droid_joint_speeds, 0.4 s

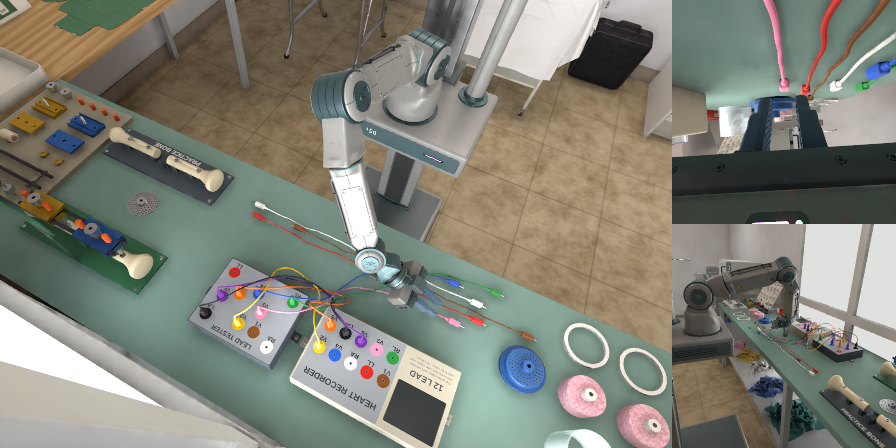R joints 11 68 32 99 60 32 34, 541 305 43, -5 84 -54, -100 -5 1, 22. Torso joints 564. Base. Camera 951 207 958, -46 -22 -86, -49 87 5

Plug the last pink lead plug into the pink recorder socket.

[-0.07, 0.05, 0.03, -0.05, 0.04, -0.06, 0.00, 0.77, 0.000, 0.000, 0.000, 0.000]
